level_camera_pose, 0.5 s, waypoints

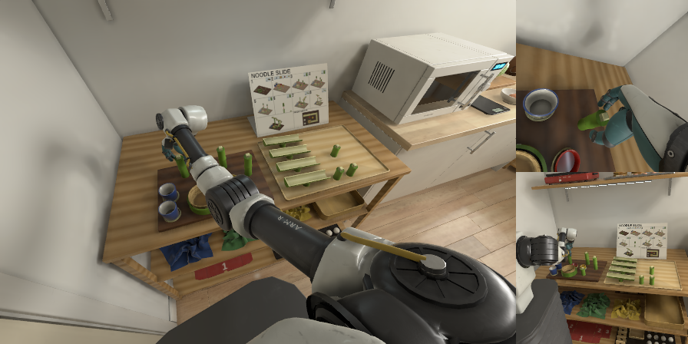R -291 539 532, 1 100 -1, -93 1 37, 50, tips 15 14 125, 24 79 126, 6 79 125, -10 41 63, -22 40 58. Base. Head -29 47. Camera 1450, 1 75 66, 100 -2 0
R427635383501600499407501537050t500500500i500500500m500500500r500500500l500500500 B500500500 E500500

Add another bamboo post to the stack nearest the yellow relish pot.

R427631383501600499407501537050i500501500r500500503l500500502
